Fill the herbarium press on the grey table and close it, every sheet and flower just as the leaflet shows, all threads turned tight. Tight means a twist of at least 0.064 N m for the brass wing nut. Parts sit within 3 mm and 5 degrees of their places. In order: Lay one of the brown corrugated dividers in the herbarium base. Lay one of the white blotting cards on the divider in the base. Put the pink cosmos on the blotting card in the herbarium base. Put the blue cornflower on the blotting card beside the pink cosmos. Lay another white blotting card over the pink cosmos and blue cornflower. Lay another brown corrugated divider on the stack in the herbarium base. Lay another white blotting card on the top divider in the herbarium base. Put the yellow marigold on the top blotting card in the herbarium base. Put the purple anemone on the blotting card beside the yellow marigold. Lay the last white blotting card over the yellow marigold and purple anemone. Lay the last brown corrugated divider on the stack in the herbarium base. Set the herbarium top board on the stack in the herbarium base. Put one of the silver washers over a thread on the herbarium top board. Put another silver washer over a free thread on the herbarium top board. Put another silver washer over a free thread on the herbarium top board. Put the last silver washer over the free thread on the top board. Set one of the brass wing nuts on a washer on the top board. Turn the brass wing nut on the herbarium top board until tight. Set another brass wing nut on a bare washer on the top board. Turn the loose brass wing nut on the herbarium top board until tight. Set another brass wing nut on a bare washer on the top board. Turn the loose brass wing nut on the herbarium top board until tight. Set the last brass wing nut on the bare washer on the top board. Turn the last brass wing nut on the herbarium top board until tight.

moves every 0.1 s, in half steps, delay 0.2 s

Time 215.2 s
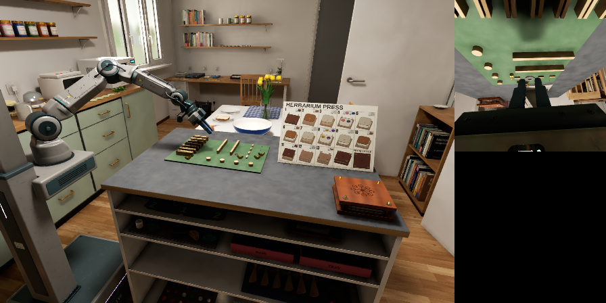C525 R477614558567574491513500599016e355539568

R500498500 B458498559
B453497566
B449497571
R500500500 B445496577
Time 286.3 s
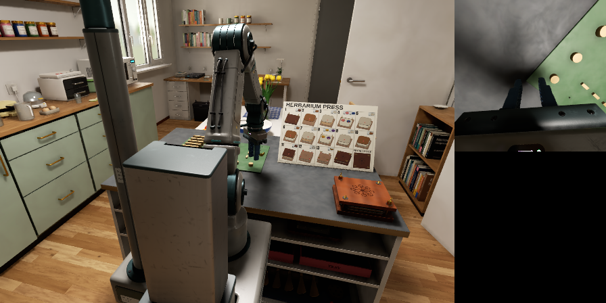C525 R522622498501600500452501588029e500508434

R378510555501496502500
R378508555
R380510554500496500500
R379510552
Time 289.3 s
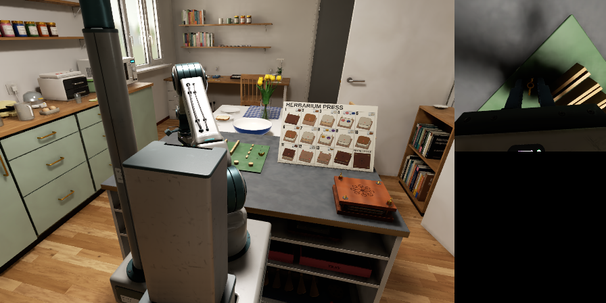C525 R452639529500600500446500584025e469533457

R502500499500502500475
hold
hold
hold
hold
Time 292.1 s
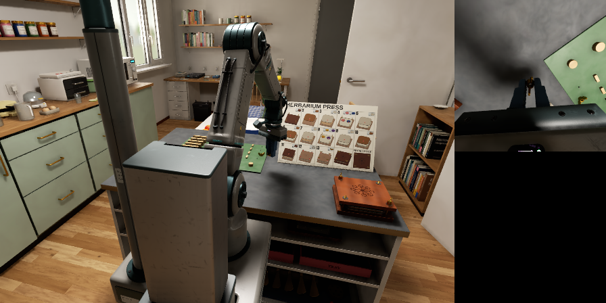C525 R552616488500600500433500574014e515507427

R621492451500498500500
R622494449500498500500
R622496449
R622496449500498497500
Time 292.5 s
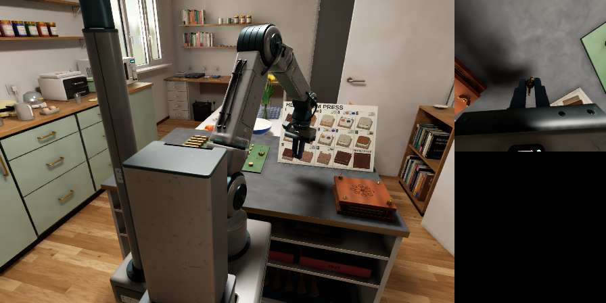C525 R577614478499600500432500573014e526509426

R621498448
R621502448502498499500
R621506448500498500500
R621508448
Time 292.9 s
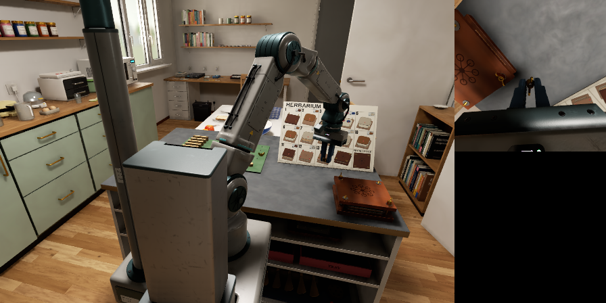C525 R602613467500600500431500572014e538515425

R620510446
R617510446
R600508454502498499500
R579506465
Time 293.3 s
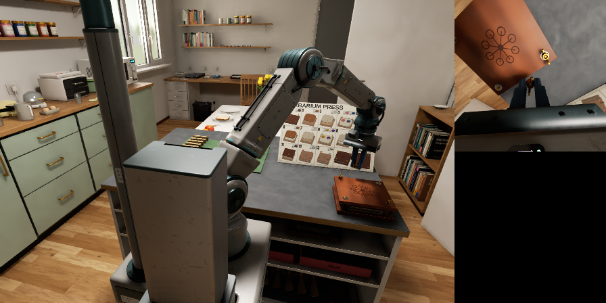C525 R627615456500600500430500571014e554526423

R544504482
hold
hold
hold
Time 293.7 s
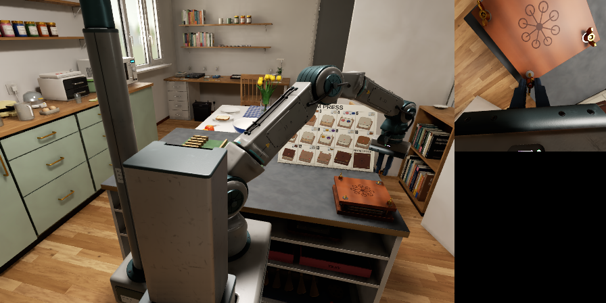C525 R641616450500600500429500571014e562532421

hold
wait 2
R498500501
hold
hold
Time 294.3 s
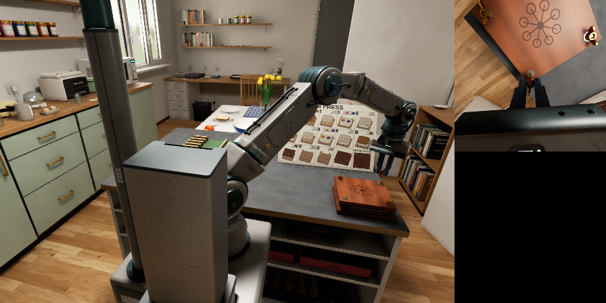C525 R640616450500600500429500571014e561532421

hold
R499510498
R497522500501500502500
R497530500502500503500
R497530500
R499524498503500500500
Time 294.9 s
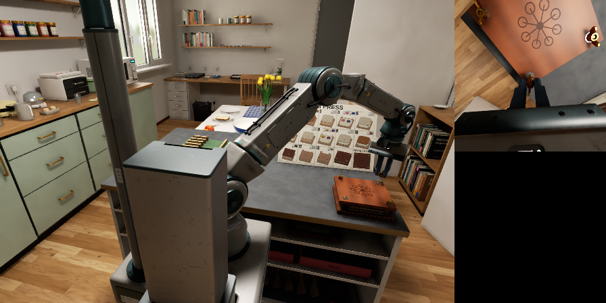C525 R640620450499600501429499571014e562533422

R498518501
R500512500
R500510500
R500506500
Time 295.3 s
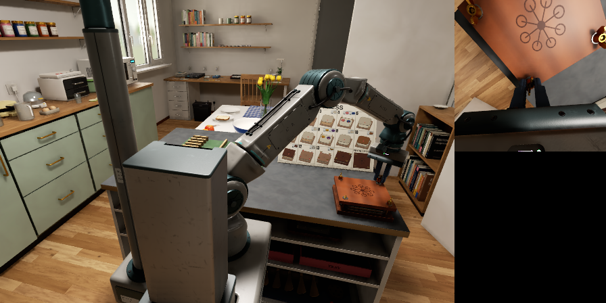C525 R640624450499600502429498571014e563534421

hold
hold
R498500501
R498502501
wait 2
R498502501498500501529
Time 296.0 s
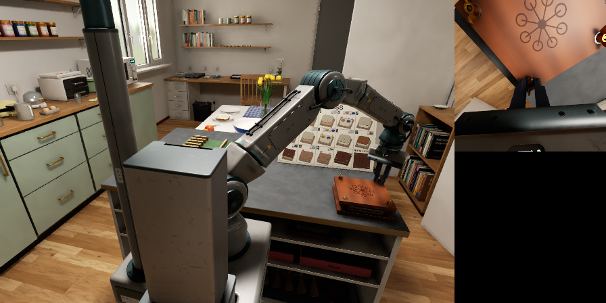C525 R640625450499600502429498571014e563534422

hold
hold
hold
hold
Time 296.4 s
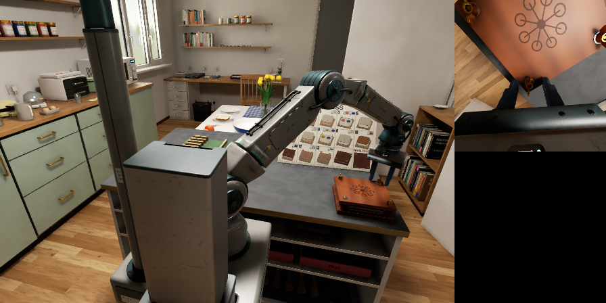C525 R640625450498600501429498571043e563535422

hold
R487492500
R473484498
R466484495
R466492495
R468500507
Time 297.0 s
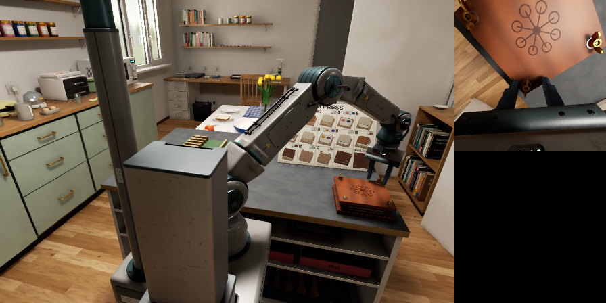C525 R635623450499600502429498571043e560531421

R470500523
R484498532
R499500536
R517500535
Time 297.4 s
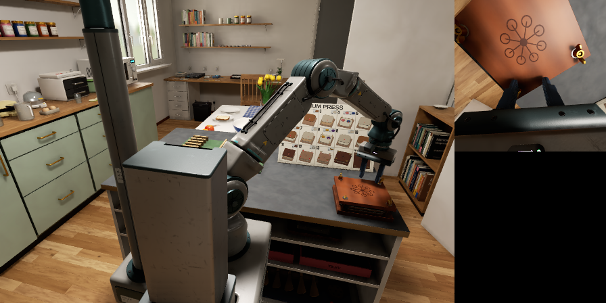C525 R630623453499600501429498571043e557528423

R527502532
R533500523
R536502511
R534500492
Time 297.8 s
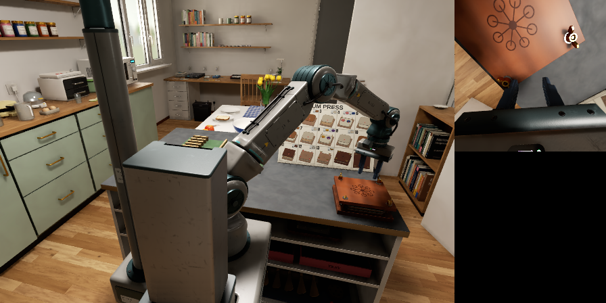C525 R635623460498600501429498571043e560534426

R530502477
R517500467
R501500464
R482500466
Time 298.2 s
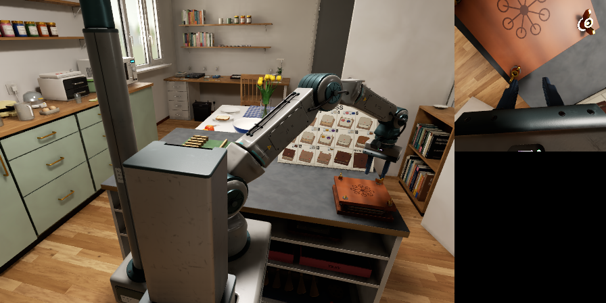C525 R640623456498600501429498571043e564537424

R471500469
R466500475
R466498488
R466498508
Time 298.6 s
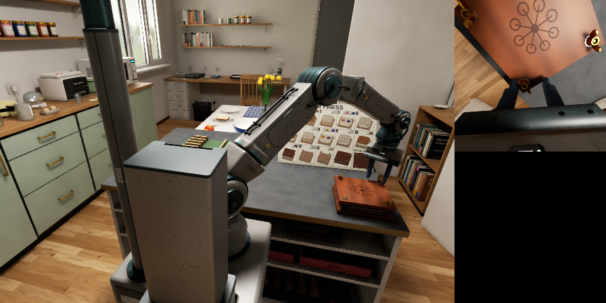C525 R636623450499600502429498571043e560531421

R470498523
R483500533
R498500534
R517500535
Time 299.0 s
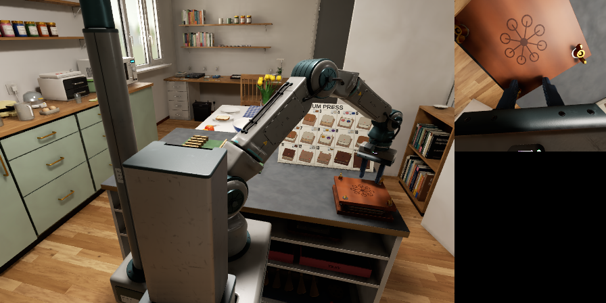C525 R630623453499600501429498571043e557528423

R529500531
R534500525
R534502512
R534502492
